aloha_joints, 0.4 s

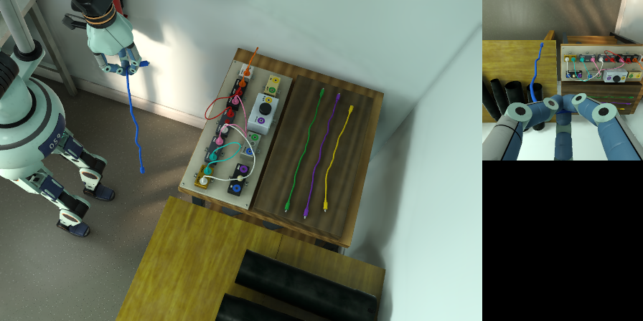R joints 0 3 67 0 96 -60, 438 2 1398, 14 1 -99, 49 87 8, 0, tips 0 -5 147, 5 3 147, -6 5 148. Torso joints 309. Base. Camera 808 -500 2196, -7 43 -90, 95 31 8
[0.000, 0.049, 1.173, 0.007, 1.684, -1.046, 0.00, 0.000, -0.005, 0.147, 0.005, 0.003, 0.147, -0.006, 0.005, 0.148, 0.309, 0.000, 0.000, 0.000]

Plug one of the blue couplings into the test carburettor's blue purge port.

[-0.001, 0.049, 1.173, 0.006, 1.684, -1.045, 0.21, 0.000, 0.017, 0.132, -0.022, -0.013, 0.124, 0.023, -0.013, 0.123, 0.309, 0.007, 0.006, 0.000]
